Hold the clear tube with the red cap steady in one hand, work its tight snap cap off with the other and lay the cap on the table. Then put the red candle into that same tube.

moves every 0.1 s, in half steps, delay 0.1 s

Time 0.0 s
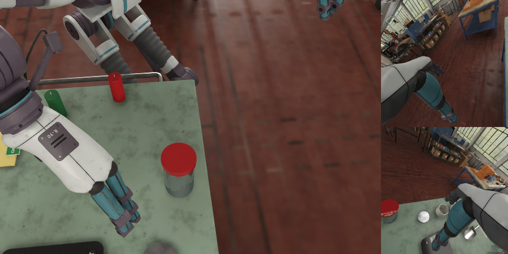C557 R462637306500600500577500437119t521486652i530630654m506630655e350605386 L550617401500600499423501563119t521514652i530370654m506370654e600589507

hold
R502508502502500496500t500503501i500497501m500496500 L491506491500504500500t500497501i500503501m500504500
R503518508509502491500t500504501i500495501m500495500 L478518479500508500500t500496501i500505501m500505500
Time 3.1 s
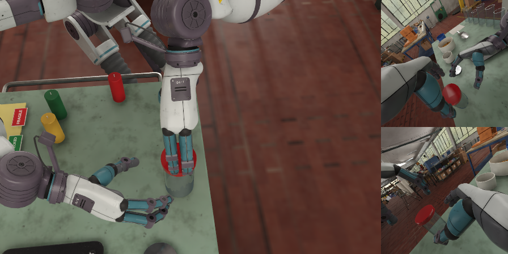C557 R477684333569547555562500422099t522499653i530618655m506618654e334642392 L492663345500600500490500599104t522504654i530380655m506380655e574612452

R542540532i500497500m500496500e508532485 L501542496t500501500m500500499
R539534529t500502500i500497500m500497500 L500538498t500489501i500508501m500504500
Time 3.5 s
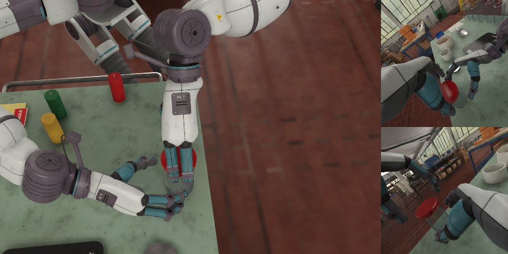C557 R486693340569547555562500422089t522503653i530613655m506613654e336648389 L492673344500600500490500599092t522496655i530386656m506382654e575616450

R528522522t500501500i500501500m500499500 L500526500t500491500i500506500m500505500
R520518515i500499500 L500520500t500504499i500499500m500501500
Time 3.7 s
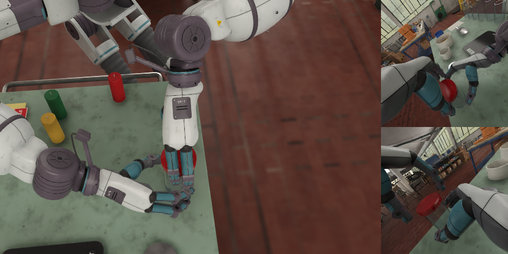C557 R489696342569547555562500422087t522505653i530612655m506612654e337648387 L492675344500600500490500599096t521500654i530384655m506382654e575618450

R511510509 L498512500t500503499i500499500
Lt500507499i500494499m500497500
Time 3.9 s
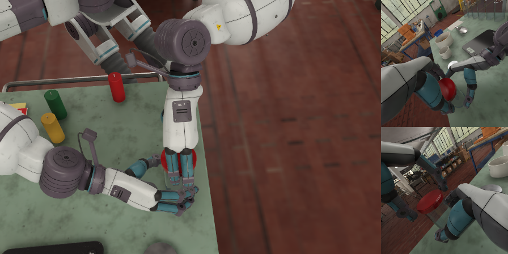C557 R492698344569547555562501422086t522505653i530612655m506611654e339648385 L492678344500600500490500599091t521497654i530387655m506385654e575619450

hold
hold
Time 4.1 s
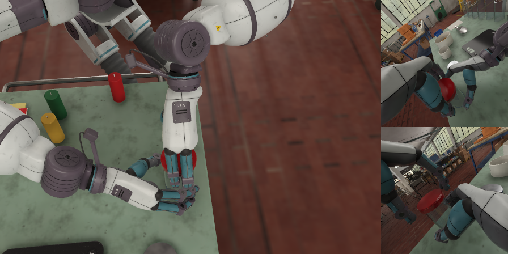C557 R492698344569547555562500422086t522505653i530612655m506611654e339648385 L492678344500600500490500599097t521501654i530384655m506383654e575620450

Rt500502500m500498500 Li500502500m500502500
Rt500505500i500496500m500495500 Lt500497500i500506500m500506500
Rt500509500i500493500m500492500 Lt500493500i500509500m500509500
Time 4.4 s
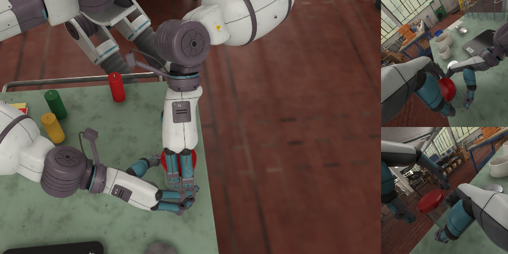C557 R492698344569547555562500422085t522506653i530611655m506610654e339648385 L492678344500600500490500599096t521501654i530384654m506384654e575620450

Rt500511500i500490500m500490500 Lt500490500i500510500m500510500
Rt500511500i500490500m500489500 Lt500490499i500511500m500511500
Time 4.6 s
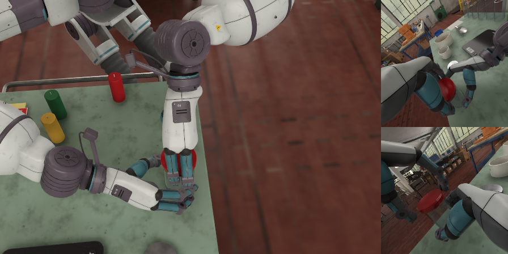C557 R492698344569547555562500422074t522511653i530606655m506605654e339648385 L492678344500600500490500599085t521496654i530390654m506390654e575620450

Rt500510500i500489500m500489500 Lt500491499i500511500m500511500
Rt500501500i500500499m500499500 Lt500496500i500501500m500505500
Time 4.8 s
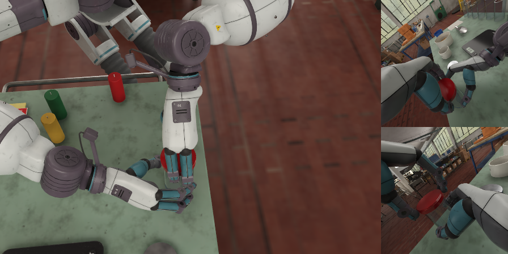C557 R492698344569547555562500422065t522515653i530600655m506600655e339648385 L492678344500600500490500599074t522490653i530396654m506396655e575620450

Rt500511499i500497499m500498499 Li500502500m500499500
Rt501520498i500492499m500496498 Lt500487500i500506500m500501499
Rt501522497i500489499m500494498 Lt501479499i500513499m500505499
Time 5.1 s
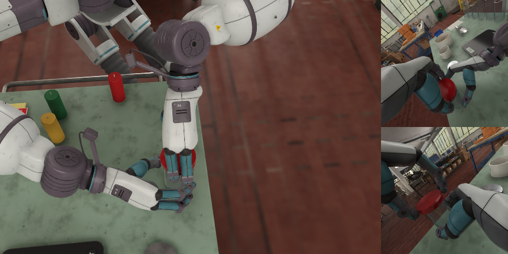C557 R492698344569547555562500422066t522515653i530600654m506601655e339648385 L492678344500600500490500599073t522491653i530397654m506397655e575620450

Rt501522497i500486499m500490498 Lt501479499i500514499m500507499
Lt501478498i500516499m500510499
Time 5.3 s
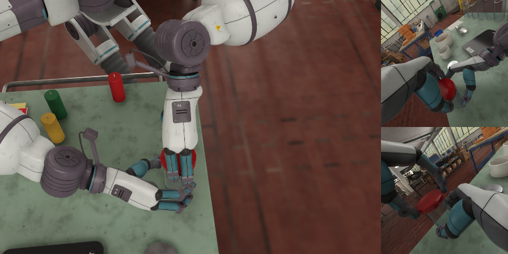C557 R492698344569547555562500422064t522517653i530600654m506601654e339648385 L492678344500600500490500599071t521488653i530397654m506397654e575620450

hold
Rt501522497
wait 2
L500496502498500500500
L500494502494500499500e505488509
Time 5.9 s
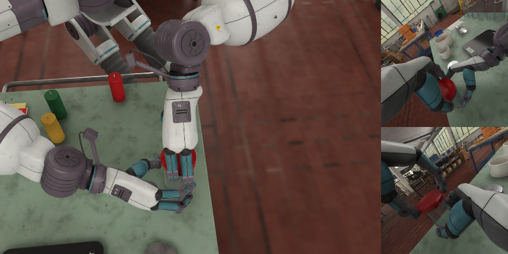C557 R492698344569547555562500422063t522516653i530600655m506600654e339648385 L492678344500600500490500599070t521489653i530398655m506398655e575620450

L500492502492502499500
L502490502492500499500
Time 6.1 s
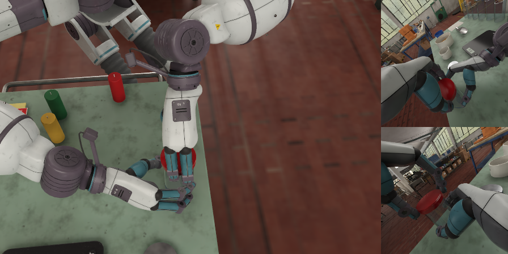C557 R492698344569547555562500422063t522516653i530599655m506600654e339648385 L492678344500600498490502599070t521489653i530398655m506397655e576619450

L502492502492500499500
L500494502492500499500
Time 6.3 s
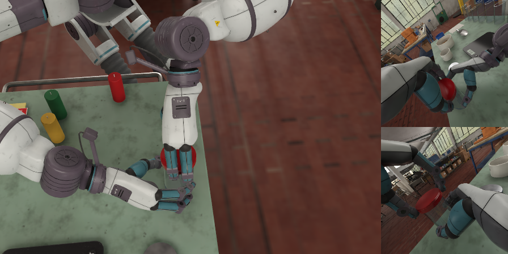C557 R492698344569547555562500422063t522516653i530600655m506600654e339648385 L492676344501600495490505599070t521489653i530398655m506398655e577618451

L500484502494500499500
L500472502496500499500
